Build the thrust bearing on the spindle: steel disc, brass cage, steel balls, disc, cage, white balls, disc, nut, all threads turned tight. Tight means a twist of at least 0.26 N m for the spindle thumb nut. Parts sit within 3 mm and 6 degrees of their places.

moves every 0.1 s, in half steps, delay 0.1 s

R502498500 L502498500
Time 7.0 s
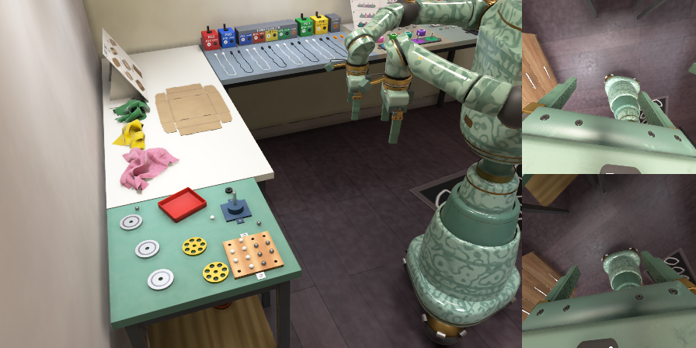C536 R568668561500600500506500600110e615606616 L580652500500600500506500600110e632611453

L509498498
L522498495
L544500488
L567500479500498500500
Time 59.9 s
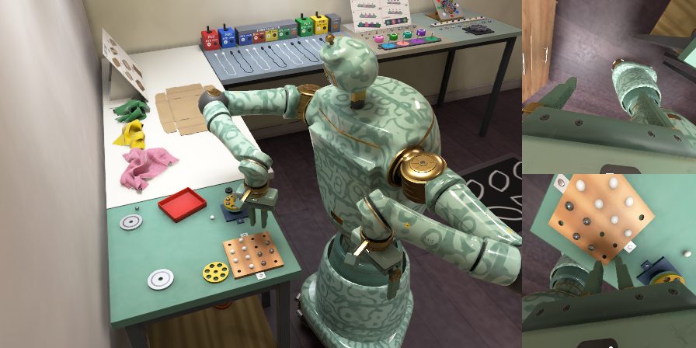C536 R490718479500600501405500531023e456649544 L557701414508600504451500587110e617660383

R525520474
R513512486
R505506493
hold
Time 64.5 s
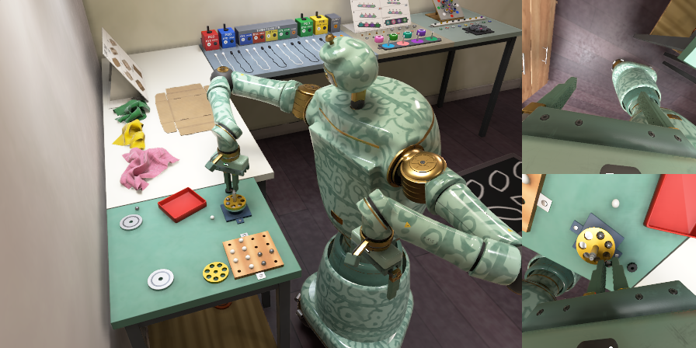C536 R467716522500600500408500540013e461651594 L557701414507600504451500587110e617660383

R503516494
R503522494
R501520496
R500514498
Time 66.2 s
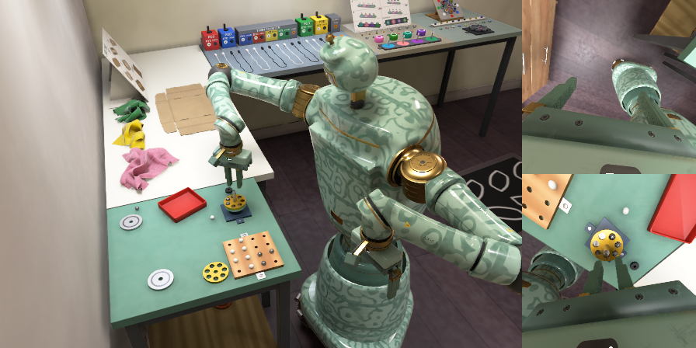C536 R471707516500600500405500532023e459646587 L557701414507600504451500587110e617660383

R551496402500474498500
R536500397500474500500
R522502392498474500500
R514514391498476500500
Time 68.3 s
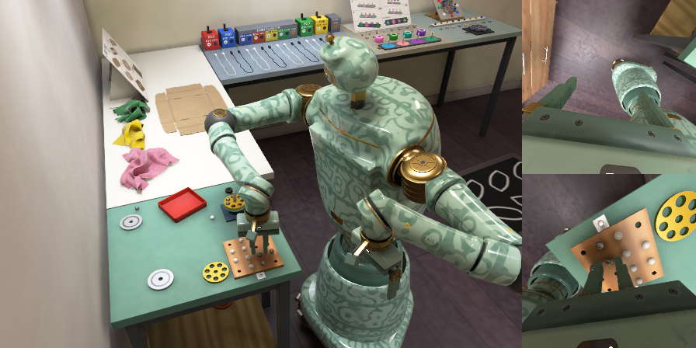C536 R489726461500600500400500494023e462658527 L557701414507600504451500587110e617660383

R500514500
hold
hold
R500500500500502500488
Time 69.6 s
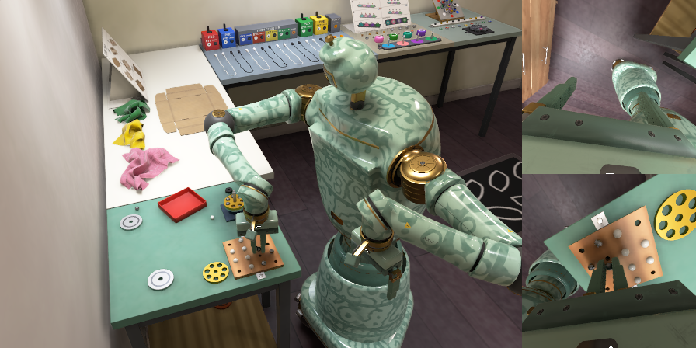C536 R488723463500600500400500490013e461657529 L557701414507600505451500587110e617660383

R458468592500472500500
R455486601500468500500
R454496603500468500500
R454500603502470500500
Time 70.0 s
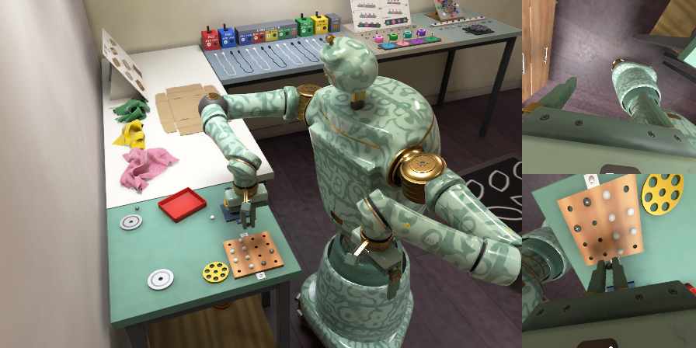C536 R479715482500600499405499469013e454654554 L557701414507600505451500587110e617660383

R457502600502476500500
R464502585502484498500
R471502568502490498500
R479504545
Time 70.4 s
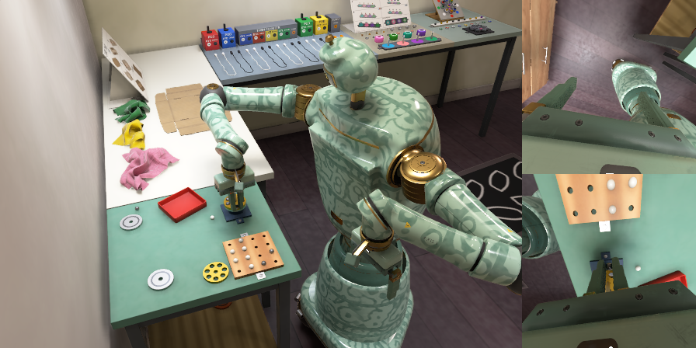C536 R471715499500600499410499456013e454656570 L557701414507600505451500587110e617660383

R489506526
R495504513
hold
hold
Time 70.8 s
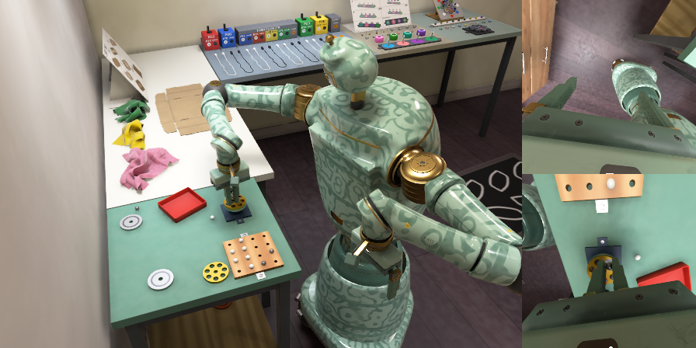C536 R468716506500600500411500454013e455657578 L557701414507600504451500587110e617660383

hold
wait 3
R502508502
R503516507
R503520507
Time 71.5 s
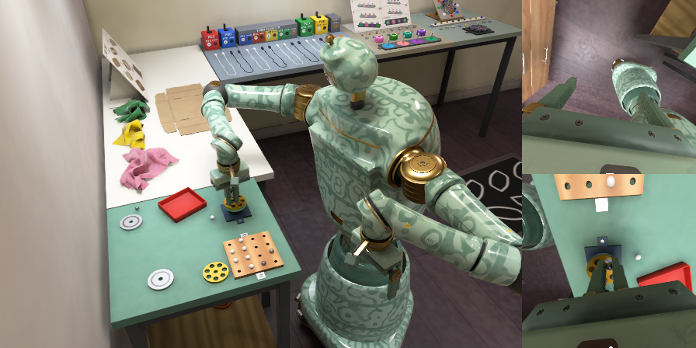C536 R468717506500600500411500454013e455657578 L557701414507600504451500587110e617660383

R501520504
R502516502500500502500
R500508502500500502504
hold
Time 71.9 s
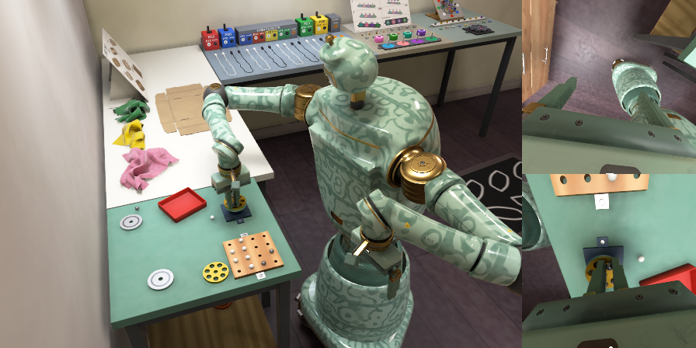C536 R468721507500600500411499454016e455660578 L557701414507600504451500587110e617660383

hold
hold
hold
R501486496
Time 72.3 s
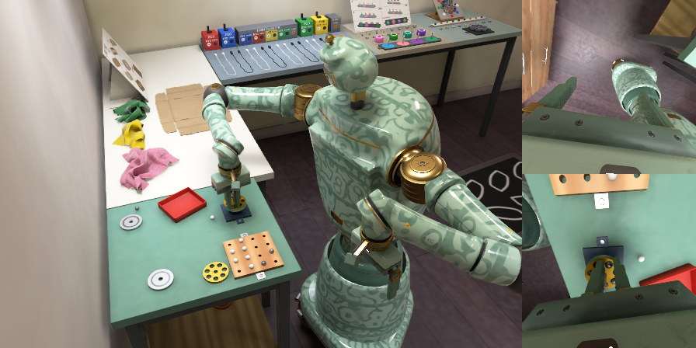C536 R468721507499600500411499454017e455660578 L557701414507600504451500587110e617660383

R506472489500498500500
R523474464500492500500
R544486437500486500506e490496423
R558494417500482500500
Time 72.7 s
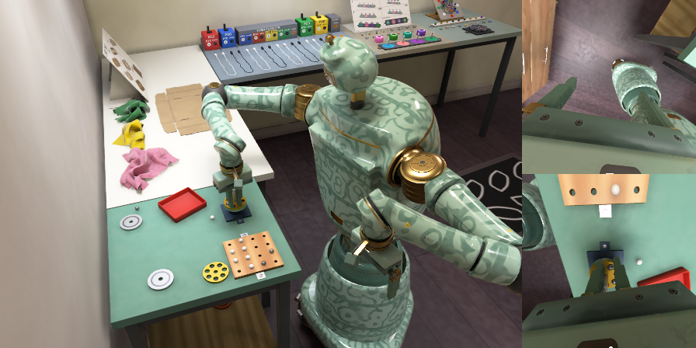C536 R473717500500600500414500449023e454657570 L557701414507600504451500587110e617660383

R563498412500478500500
R564500410500476500500
R564500410500474500500
R563504412500476500500
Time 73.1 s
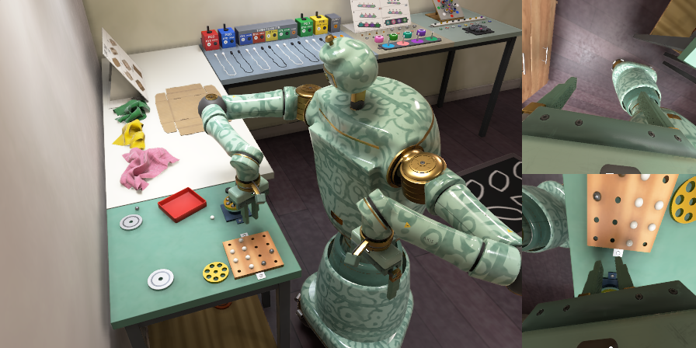C536 R484717484500600500422500437023e454657552 L557701414508600504451500587110e617660383

R560510418498480500500
R550518430498488500500
R539522446498494500500
R525520466
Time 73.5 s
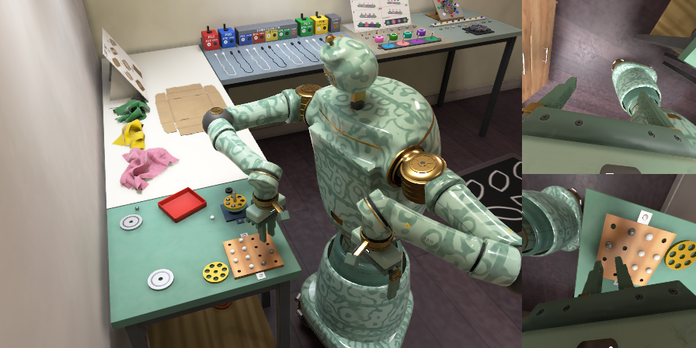C536 R496720466500600501430500428023e461659529 L557701414508600504451500587110e617660383

R514516482e509522483
hold
hold
R500500500
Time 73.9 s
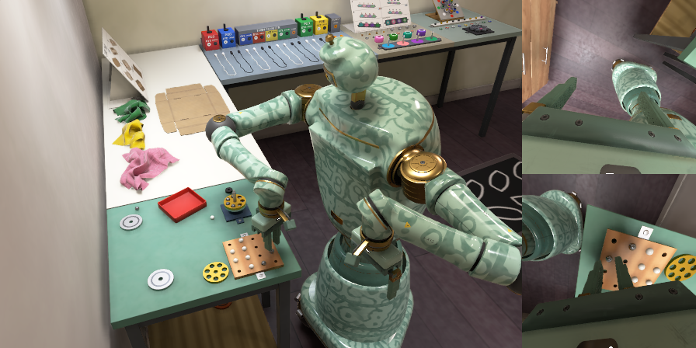C536 R498722464500600500431500428023e462662527 L557701414507600504451500587110e617660383

hold
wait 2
R502508500
R502520500
R502530500
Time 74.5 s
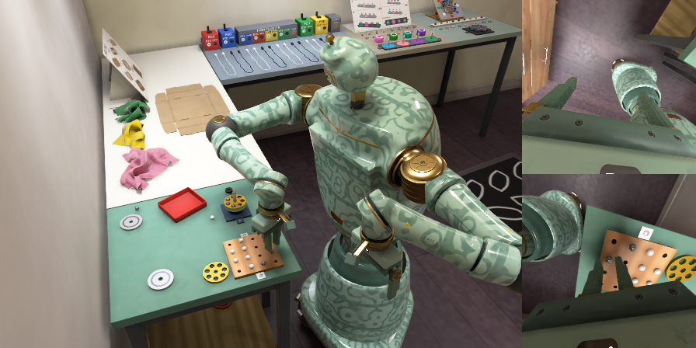C536 R498724464500600500431500428023e462663527 L557701414507600504451500587110e617660383

R500532500500498500500
R502524500
R502512500
R502504500500500500500
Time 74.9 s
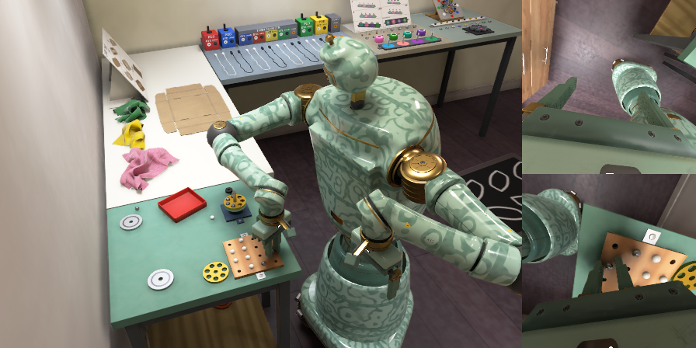C536 R499729464500600500431500427023e463667526 L557701414507600504451500587110e617660383

hold
hold
R500498502500500500488
hold
hold
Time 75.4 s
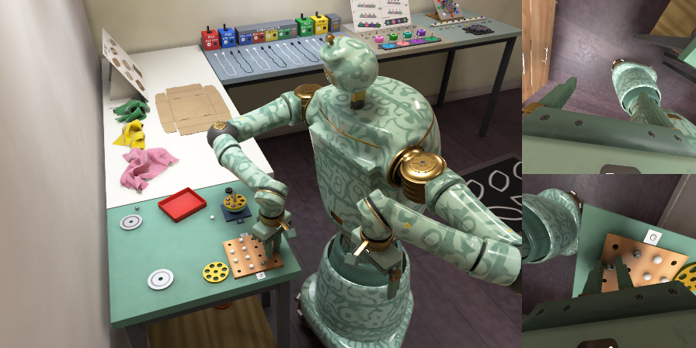C536 R499729464500600500431500428014e463667526 L557701414507600504451500587110e617660383

R500500500
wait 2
R500486500
R499472504500498500500
R493450517500490500500
R484436532500482500500
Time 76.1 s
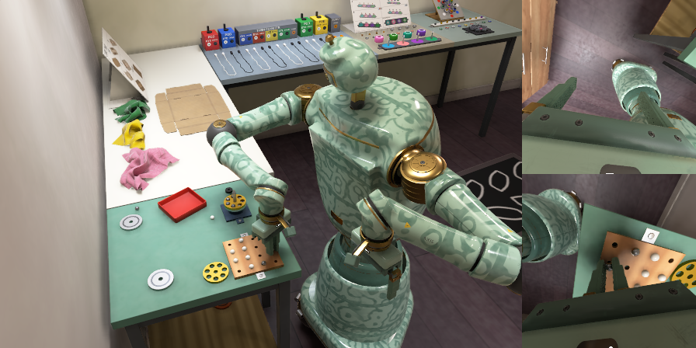C536 R498727464500600500431500427013e462665527 L557701414507600504451500587110e617660383

R474444554500474500500
R464464573500468500500
R458482582500466500500
R456492583502466498500e477516591
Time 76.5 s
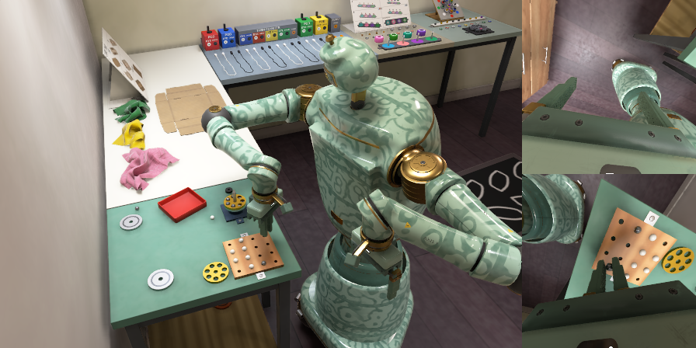C536 R493716474500600500445499416013e457659538 L557701414507600505451500587110e617660383

R458498584502464498500
R456500585502464500500
R456502585500468500500
R458502582500474500500
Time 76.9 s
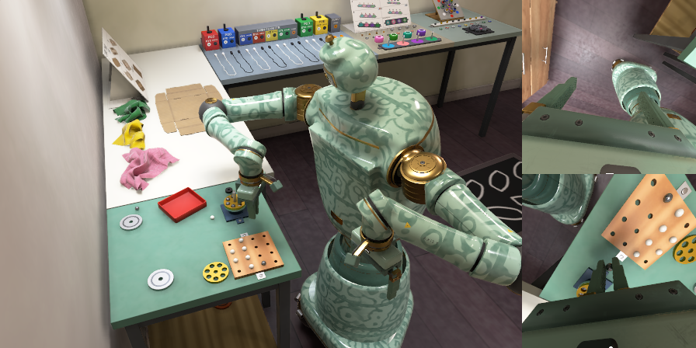C536 R484715491500600500468500405013e454662557 L557701414507600505451500587110e617660383

R465502569502484500500
R474502554502492500500
R483504536
R490506522
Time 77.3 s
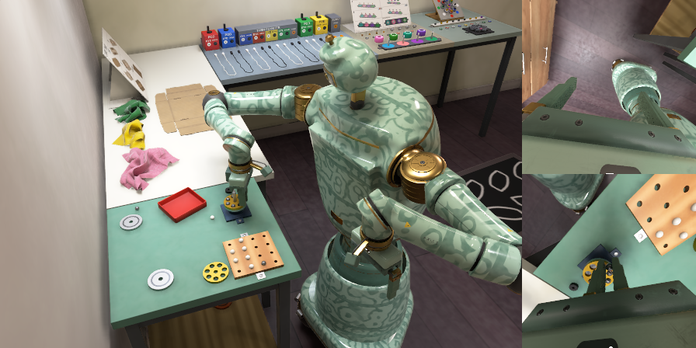C536 R476716507500600500481500402013e455664577 L557701414507600505451500587110e617660383

hold
hold
hold
hold
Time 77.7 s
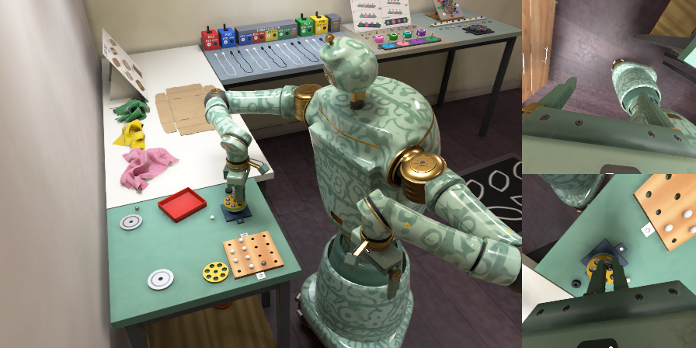C536 R475716508500600500481500402013e455665578 L557701414507600504451500587110e617660383

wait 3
R497506504
R497514506
R497520507
R499520506
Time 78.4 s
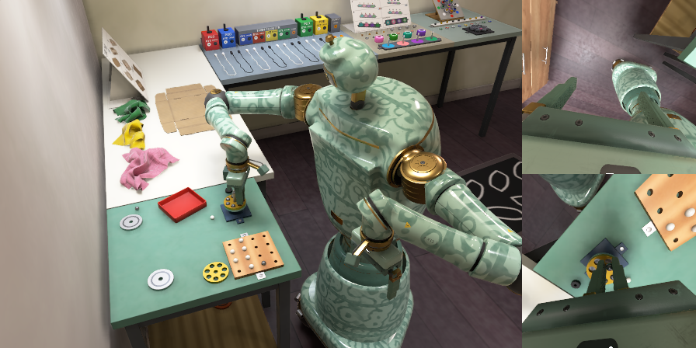C536 R474718509500600500481500402013e456666579 L557701414507600504451500587110e617660383

R500514502
R500508500500500500504
hold
hold
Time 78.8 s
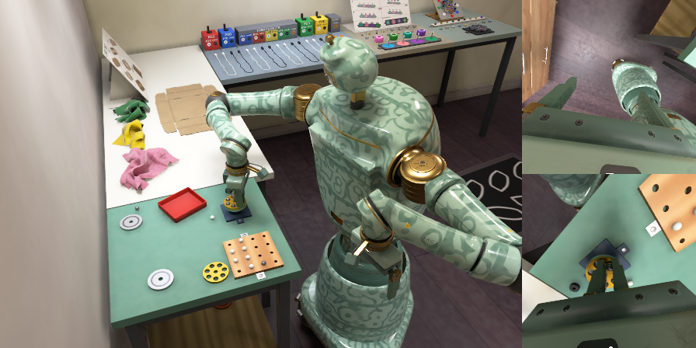C536 R474721509500600500481500402017e456668580 L557701414507600504451500587110e617660383

hold
hold
hold
R503484496
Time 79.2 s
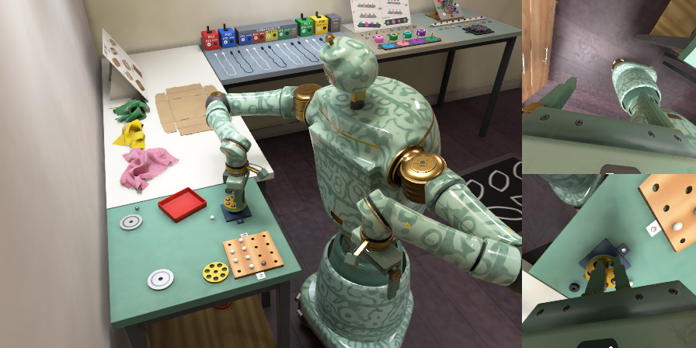C536 R474721509500600500481500402017e456668580 L557701414507600504451500587110e617660383

R506470489500496500500
R516474458500486500500
R526486426500474500506
R531496410500466500500
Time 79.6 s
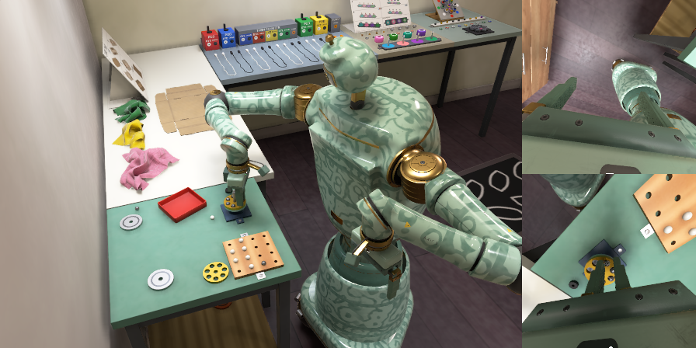C536 R475717506500600500485500401017e455665575 L557701415507600504451500587110e617660383

R529498410500464500500e498514402
R528498414498462500500e505518407
R528498416498462500500e513516409
R528500414500460500500
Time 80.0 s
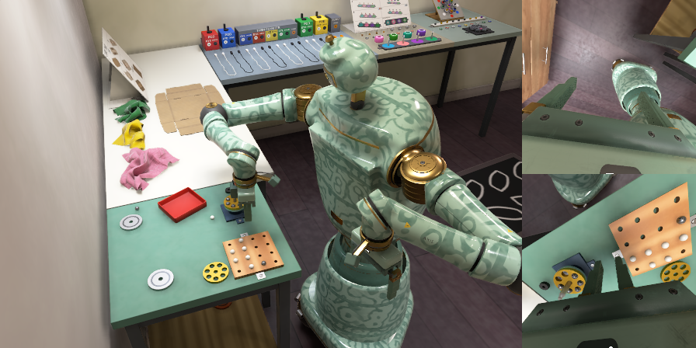C536 R481717487500600500510500401023e454667554 L557701414508600504451500587110e617660383

R528500414500460500500
R531504408498462500500
R529508408498466502500
R528516418498476502500
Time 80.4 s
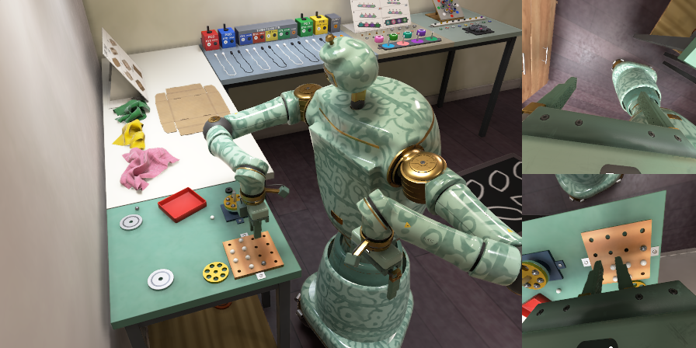C536 R488717466501600501541501409023e461670530 L557701414508600504451500587110e617660383

R522522435498488500500
R514520460498496500500
R506516477
hold
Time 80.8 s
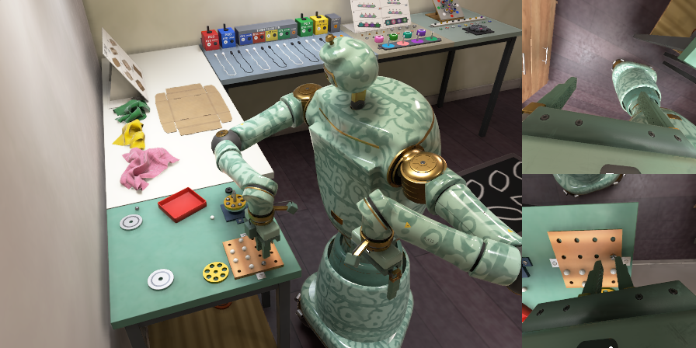C536 R492721455500600501548501412023e466673522 L557701414507600504451500587110e617660383

hold
hold
hold
hold
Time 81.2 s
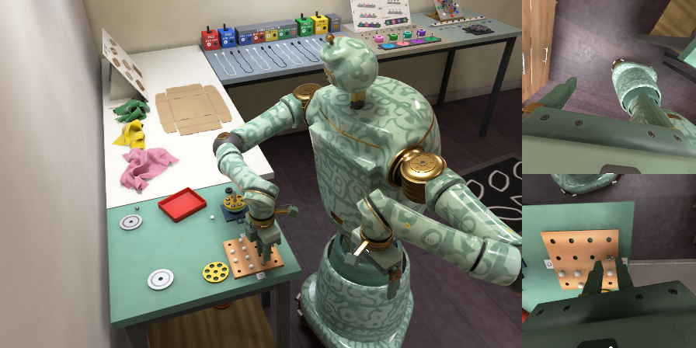C536 R492722454500600500548500412023e467674521 L557701414507600504451500587110e617660383

R502510500
R504522501
R504532501e506532503
R502534500498498500500
